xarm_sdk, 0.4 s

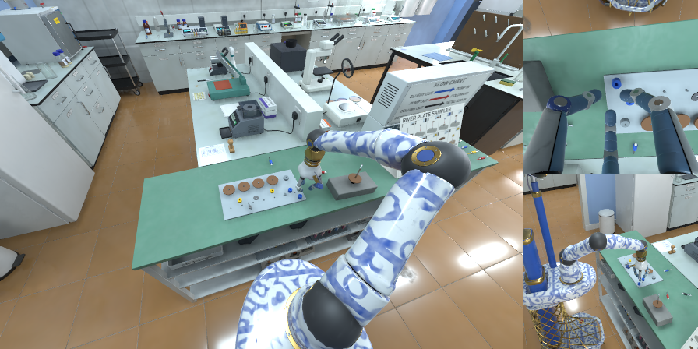R 517 -96 89, 3 0 -100, 41 91 1, 31, tips 0 -24 147, 20 12 146, -20 12 147. Base. Camera 19 143 733, 67 -7 -74, -10 -99 0
arm.set_servo_cartesian([516.8, -96.5, 88.7, 179.6, 1.5, 155.9])
arm.set_gripper_position(188)
arm.move_thumb(0.0, -23.9, 146.6)
arm.move_index(20.4, 12.2, 146.4)
arm.move_middle(-20.3, 11.6, 146.9)
base.move(0.0, 0.0, 0.0)

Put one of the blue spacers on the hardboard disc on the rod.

arm.set_servo_cartesian([515.8, -85.1, 61.5, 179.9, 0.7, 155.3])
arm.set_gripper_position(189)
arm.move_thumb(0.0, -24.2, 146.6)
arm.move_index(20.5, 11.6, 147.1)
arm.move_middle(-20.6, 11.8, 147.0)
base.move(0.0, 0.2, 0.0)
